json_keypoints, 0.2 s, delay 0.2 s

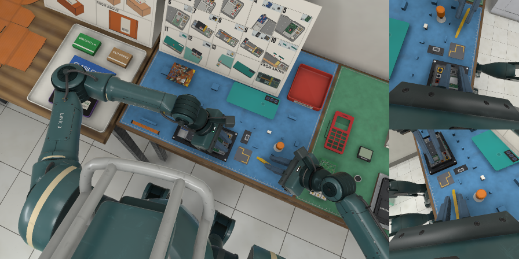R 372 -189 38, 15 67 -72, 98 -21 1, 17. L 370 -45 37, 0 -57 -82, -100 0 0, 17. Base. Camera 128 -62 949, 26 12 -96, 40 -92 -1
{"right": {"points": [353.8, -269.7, 124.4, 354.2, -184.9, 37.6, 390.1, -192.6, 37.9]}, "left": {"points": [369.8, 23.6, 135.5, 351.6, -44.6, 36.7, 389.1, -44.5, 36.9]}, "base": [0.0, 0.0, 0.000]}

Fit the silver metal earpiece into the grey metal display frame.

{"right": {"points": [353.9, -269.7, 124.4, 354.2, -184.9, 37.5, 390.1, -192.6, 37.9]}, "left": {"points": [370.2, 21.8, 134.5, 359.9, -46.3, 35.8, 380.4, -46.5, 35.9]}}
